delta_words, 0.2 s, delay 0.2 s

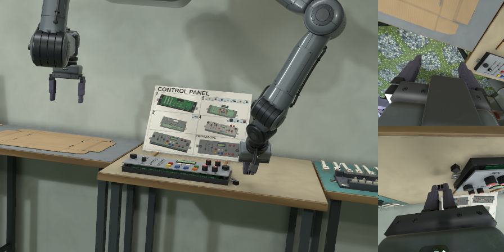R 225 350 1344, -1 76 65, -100 1 -2, 15. L -432 186 1532, 0 100 0, 100 0 -7, 94. Base. Camera 401, 1 16 99, 100 -8 0

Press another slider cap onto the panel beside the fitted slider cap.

R up 19 away 4 tipnear 13 ccw 38 tipright 4 close 15 L right 0 B500500500
